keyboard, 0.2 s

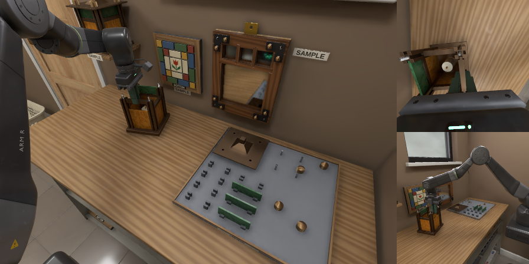R -257 428 691, 2 100 0, -21 1 -98, 12. Base. Camera 596, -2 66 75, 100 3 0

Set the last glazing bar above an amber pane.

> d1 f18 j1 x12
